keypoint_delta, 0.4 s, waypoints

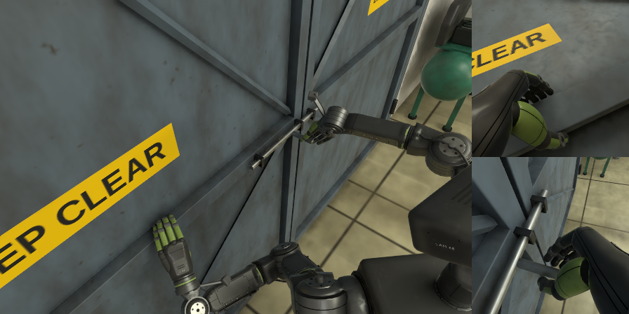R 202 777 883, -56 80 22, 64 25 73, 25, tips 15 26 124, 21 66 126, 4 66 125, -12 67 122, -28 70 110. L -232 780 520, -41 11 90, 3 99 -10, 65, tips 15 -6 125, 21 -87 126, 4 -86 125, -12 -86 122, -28 -88 109. Camera 1835, -5 70 72, 100 7 0

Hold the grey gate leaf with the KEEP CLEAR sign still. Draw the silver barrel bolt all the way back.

R495507501516506519485493483t500510498i500488498m500492499r500488500l500486500 L493500506499491500500507499t500496500i500510500m500507500r500510500l500509500
